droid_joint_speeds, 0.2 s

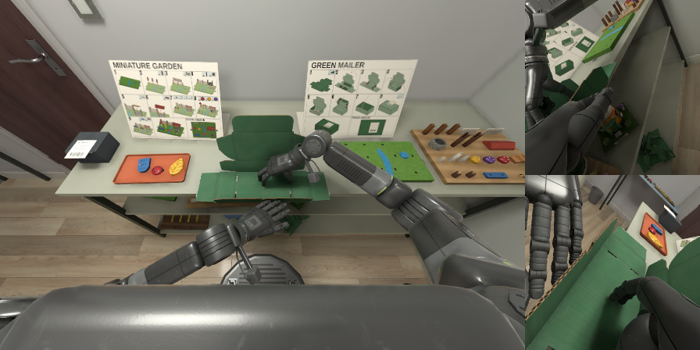R joints 46 32 -57 96 77 -68 -43, 415 -53 816, 1 1 -100, 0 100 1, 85, tips 15 -3 125, 24 94 126, 6 100 125, -10 40 63, -21 39 57. L joints 4 29 -57 135 4 -66 19, 238 -9 803, 11 -13 -99, -67 73 -17, 27, tips 55 -104 74, 27 -141 100, 4 -151 105, -16 -142 100, -37 -119 90. Torso joints 304. Base. Head 0 55. Camera 74 0 1383, 55 0 -84, 0 -100 0

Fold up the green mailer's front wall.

[0.00, 0.00, 0.00, 0.01, 0.00, 0.00, 0.00, 0.31, 0.001, -0.009, 0.001, 0.000, 0.000, 0.000, 0.000, 0.000, 0.000, 0.000, 0.000, -0.013, 0.000, 0.005, -0.009, 0.68, -0.29, 0.24, -0.06, 0.87, -1.25, -0.10, 0.71, 0.000, 0.000, 0.000, 0.000, 0.000, 0.000, 0.000, 0.000, 0.000, 0.000, 0.000, 0.000, -0.003, -0.011, -0.016, 0.000, 0.000, 0.000, 0.00, 0.00, 0.00]
